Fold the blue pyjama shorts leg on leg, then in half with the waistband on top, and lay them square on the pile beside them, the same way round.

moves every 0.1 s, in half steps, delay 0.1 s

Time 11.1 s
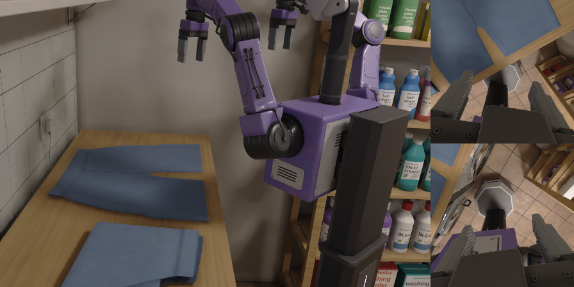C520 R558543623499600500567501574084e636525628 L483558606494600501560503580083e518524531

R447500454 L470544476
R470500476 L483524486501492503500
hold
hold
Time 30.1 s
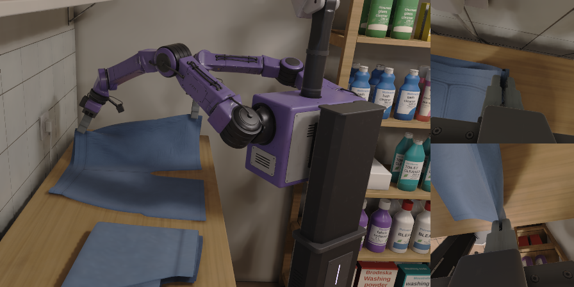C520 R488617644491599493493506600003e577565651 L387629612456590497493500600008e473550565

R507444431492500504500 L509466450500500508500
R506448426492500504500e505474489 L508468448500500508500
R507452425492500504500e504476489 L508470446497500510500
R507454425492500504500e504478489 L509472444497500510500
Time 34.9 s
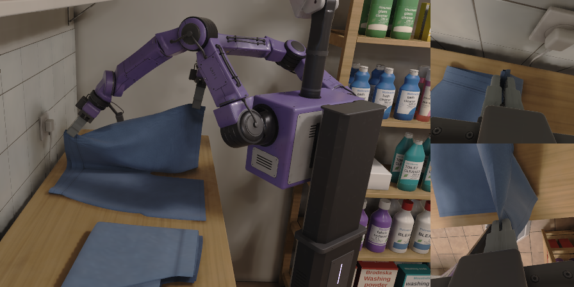C520 R491594595484597481491517598003e574549642 L391618573439579494490500600008e491529550

R511500524500506500500 L506498550500508500500 B500500517
R513500527500508500500 L506498554500508500500 B500500518
R515498528500508500500 L507500559500508500500e497508516 B500500519
R514500529500510500500 L506500561500508500500e497508516 B500500521
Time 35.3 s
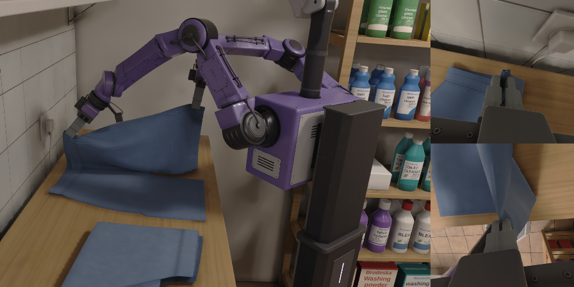C520 R490594594485597481489517598003e573549643 L391618571439579494490500599008e491530547

R516500530500510500500 L508498563500510500500e497508516 B500500521
R515500532500510500500 L507500565500510500500e498508520 B501500522
R517498534500510500500 L507500571499512502500e499510523 B501500522
R516498536498510499500 L508500576499512502500 B500500524
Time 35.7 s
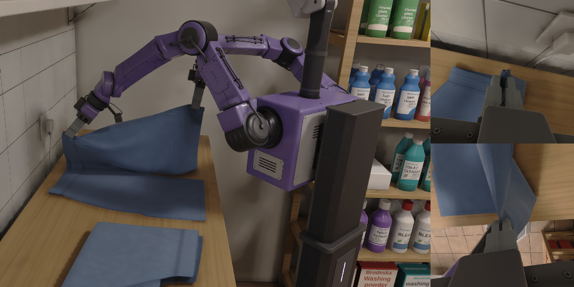C520 R490594593485597481489517598003e571548646 L391618569439579493489500599008e491531545

R517500539498512499500 L507500578500512500500 B500500524
R518498537500512500500 L509498578500512500500 B500500524
R519498539500512500500e527498529 L509498580500512500500 B500500525
R519500541500512500500e527500529 L510500585500512500500 B500500526
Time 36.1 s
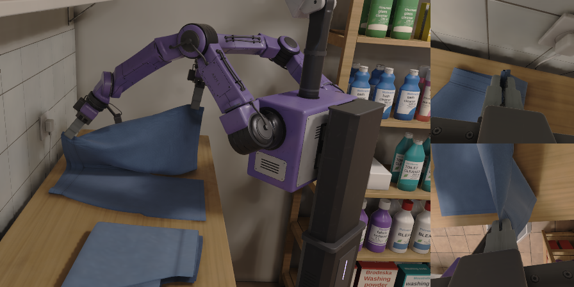C520 R490594593485597481488518598003e568547649 L391618568439579493488500599008e491533542

R518500543500512500500e526502531 L509498586500512500500 B500500526
R518500543500512500500 L508500588500514500500 B500500526
R520498544500514500500 L510500591502514501500 B500500526
R520498544500514500500 L510498591502514501500 B501500526
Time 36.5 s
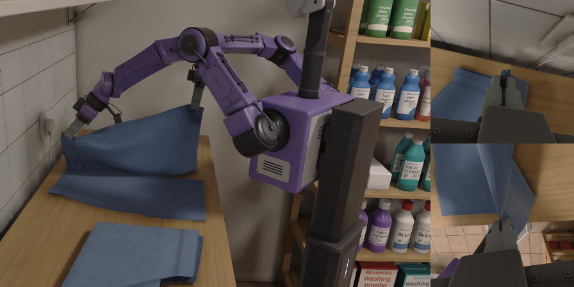C520 R490594592485597481488518598003e565547652 L391618567439579492487500599008e492535540

R522500544500514500500 L510500591500514500500 B501500527
R519500546500514500500 L509498593500514500500 B500500527
R519500546501512498500 L508500590500514500500 B500500527
R520498544501512498500e530502530 L509498593502514501500 B500500526
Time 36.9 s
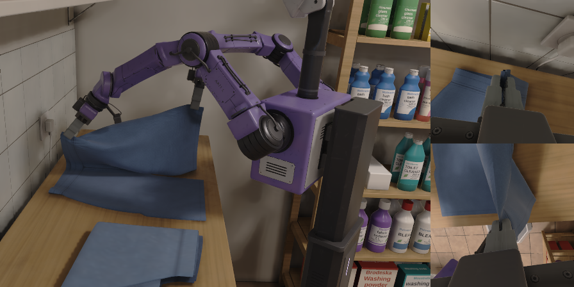C520 R490594592485597481488518598003e563546656 L391618567439579492488500599008e492538537

R522498544500514500500 L509498593499514502500 B500500526
R521500546500514500500 L509500593500514500500 B500500526
R521500546500514500500 L511500593500514500500 B500500526
R519500546500514500500 L510500591500514500500 B500500526
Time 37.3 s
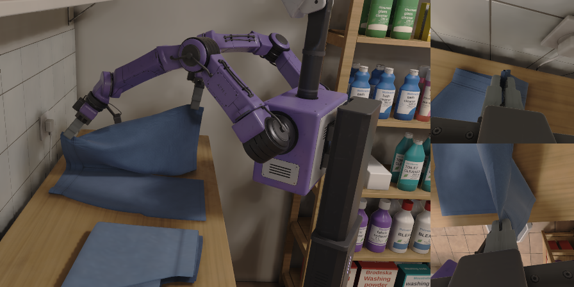C520 R490594592485597481488518598003e560546659 L391618567439579492488500599008e493541536

R520500544500512500500 L510500591500514500500e494524525 B500500525
R518498543500512500500 L508498588502512501500e494526525 B501500524
R520498544500512500500 L508500588502512501500e494526525 B501500524
R518500543501514498500 L508500588499512502500e496526528 B500500523
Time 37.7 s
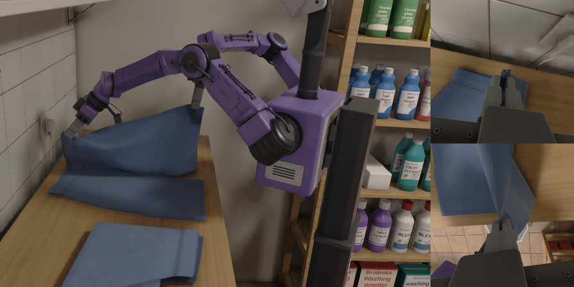C520 R490594592485597481488518598003e558546661 L391618567439579492488500599008e493545534

R519500541500512500500 L508500584499512502500e495526530 B500500522
R519498539500512500500 L510498583500514500500e497526530 B500500521
R520498538500512500500 L509498578500512500500e497528529 B500500521
R516500536500512500500 L507500578500512500500 B500500520
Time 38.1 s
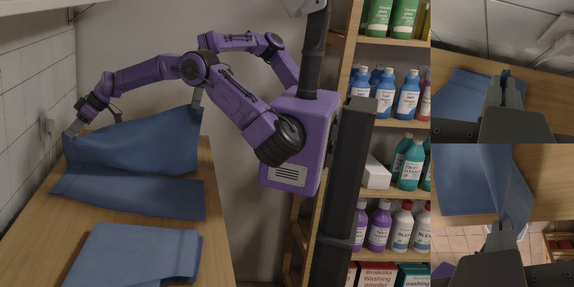C520 R490594593485597481488518598003e557546664 L391618569439579492488500599008e494549532

R516500536500512500500 L507500573500512500500 B500500519
R514500536500510500500 L507500571502512501500 B500500518
R515500534500510500500e525508522 L508500569502510501500 B500500517
R516498530501510498500e523508522 L507498565500510500500 B500500515
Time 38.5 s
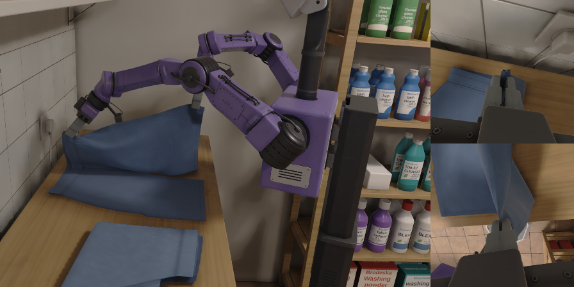C520 R490595594484597481489518598003e555546666 L391618570439579493489500599008e494554531

R514498529500508500500 L506500562500508500500 B500500514
R513498527500508500500 L505500558499508502500 B500500514
R513500527500508500500 L507500552499508502500 B500500513
R511500524500508500500 L506500548499508502500 B500500511
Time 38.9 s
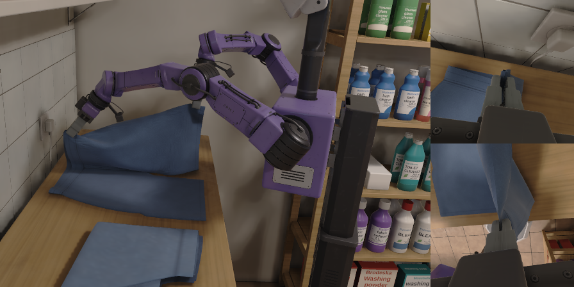C520 R491594595484597481490518598003e554548668 L391618572439579494490500599008e495559532

R512500523 L507498546500508500500 B500500509
R511500520500506500500 L505500544 B500500508
R509498518500506500500 L505500537500506500500 B500500507
R508498515 L503500532 B501500506
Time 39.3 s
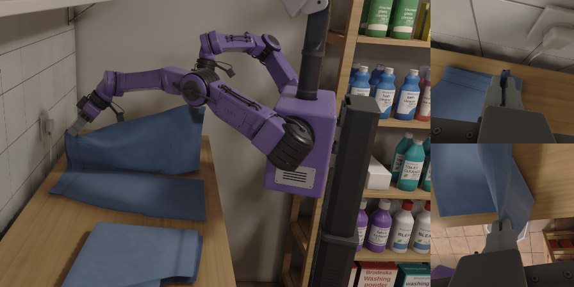C520 R491595596484597481491518598003e554548670 L392618574439579494491500600008e495563532

R507498513500504500500 L502498526500504500500 B501500505
R505500510 L502498521
R503500509500504500500 L503500518500504500500 B499500502
R504500508 L504498516
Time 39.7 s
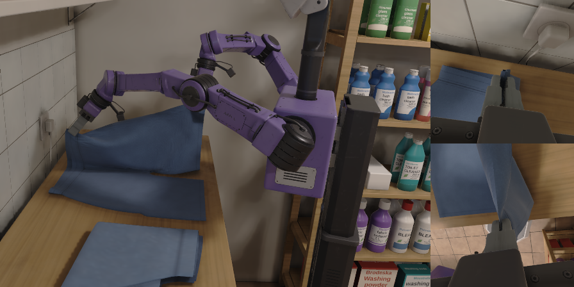C520 R491594596484597481492518598003e554549671 L391618576439579495492500600008e495567533

R505498506 L502498513
R505498504 L501500511
R501500503 L500502506
R501500503 L501500504
